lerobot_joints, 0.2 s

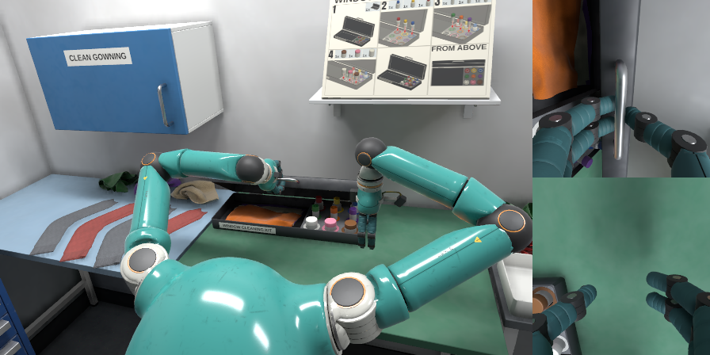R joints 141 91 -66 125 120 -104 -109, 397 -233 133, 9 0 -100, -100 1 -9, 49, tips 0 -34 146, 12 33 147, -12 33 147. L joints 144 60 -72 125 -119 97 92, 557 53 196, 86 -2 -51, 51 0 86, 3, tips 0 10 145, 12 -10 147, -12 -11 146. Torso joints 265. Base. Camera -465 -302 698, 85 33 -42, 33 -94 -8
{"right_j1.pos": 140.9, "right_j2.pos": 91.3, "right_j3.pos": -65.7, "right_j4.pos": 125.0, "right_j5.pos": 120.4, "right_j6.pos": -104.0, "right_j7.pos": -109.3, "right_grip.pos": 39, "right_thumb_x.pos": 0.0, "right_thumb_y.pos": -33.6, "right_thumb_z.pos": 145.7, "right_index_x.pos": 11.5, "right_index_y.pos": 32.9, "right_index_z.pos": 146.9, "right_middle_x.pos": -11.5, "right_middle_y.pos": 32.9, "right_middle_z.pos": 147.0, "left_j1.pos": 144.3, "left_j2.pos": 59.6, "left_j3.pos": -71.9, "left_j4.pos": 124.6, "left_j5.pos": -119.4, "left_j6.pos": 97.1, "left_j7.pos": 92.4, "left_grip.pos": 2, "left_thumb_x.pos": 0.0, "left_thumb_y.pos": 9.6, "left_thumb_z.pos": 144.8, "left_index_x.pos": 11.5, "left_index_y.pos": -10.0, "left_index_z.pos": 146.6, "left_middle_x.pos": -11.5, "left_middle_y.pos": -10.8, "left_middle_z.pos": 145.8, "t1.pos": 265.4, "forward.pos": 0.0, "left.pos": 0.0, "turn_left.pos": 0.0}

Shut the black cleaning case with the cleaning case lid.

{"right_j1.pos": 141.0, "right_j2.pos": 91.2, "right_j3.pos": -65.7, "right_j4.pos": 125.0, "right_j5.pos": 120.4, "right_j6.pos": -104.0, "right_j7.pos": -109.1, "right_grip.pos": 40, "right_thumb_x.pos": 0.0, "right_thumb_y.pos": -33.5, "right_thumb_z.pos": 145.8, "right_index_x.pos": 11.5, "right_index_y.pos": 32.7, "right_index_z.pos": 146.9, "right_middle_x.pos": -11.5, "right_middle_y.pos": 32.7, "right_middle_z.pos": 147.0, "left_j1.pos": 143.7, "left_j2.pos": 59.6, "left_j3.pos": -71.2, "left_j4.pos": 126.4, "left_j5.pos": -117.3, "left_j6.pos": 98.2, "left_j7.pos": 94.0, "left_grip.pos": 0, "left_thumb_x.pos": 0.0, "left_thumb_y.pos": 1.4, "left_thumb_z.pos": 141.4, "left_index_x.pos": 11.5, "left_index_y.pos": -1.6, "left_index_z.pos": 143.2, "left_middle_x.pos": -11.5, "left_middle_y.pos": -2.2, "left_middle_z.pos": 142.0, "t1.pos": 265.5, "forward.pos": -0.1, "left.pos": 0.0, "turn_left.pos": 0.0}
